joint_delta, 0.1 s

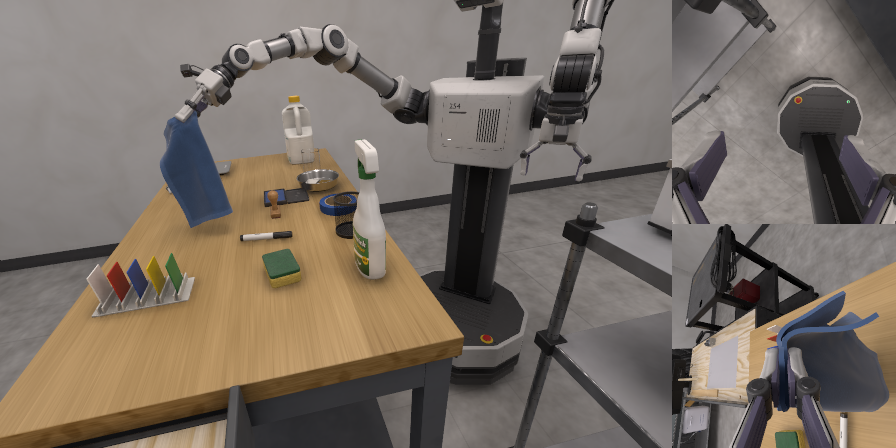R joints 136 26 53 0 -24 -145, 812 -534 1220, 84 -11 -53, -51 -49 -71, 5. L joints 163 0 124 0 -38 0, 432 248 1047, 0 0 -100, 0 -100 0, 96. Torso joints 629. Camera 1322 264 1339, -73 -52 -45, -55 83 -7

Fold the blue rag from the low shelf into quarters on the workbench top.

R500500501502501499495
